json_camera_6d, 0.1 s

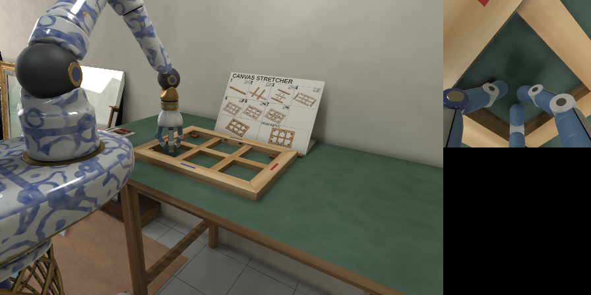R -186 3 970, -4 93 37, 95 16 -28, 18, tips 0 -21 147, 7 4 146, -19 11 148. Base. Camera 404, 3 -92 -38
{"arm": {"position": [-0.186, 0.003, 0.970], "rotation": [0.322, -0.340, 0.884, 0.946, 0.157, -0.284], "gripper": 0.018, "thumb": [0.000, -0.021, 0.147], "index": [0.007, 0.004, 0.146], "middle": [-0.019, 0.011, 0.148]}, "base": [0.000, 0.000, 0.000]}

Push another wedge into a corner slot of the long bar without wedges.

{"arm": {"position": [-0.187, 0.013, 0.973], "rotation": [0.319, -0.340, 0.885, 0.947, 0.158, -0.281], "gripper": 0.018, "thumb": [0.000, -0.021, 0.147], "index": [0.007, 0.004, 0.146], "middle": [-0.018, 0.010, 0.148]}, "base": [0.000, 0.000, 0.000]}
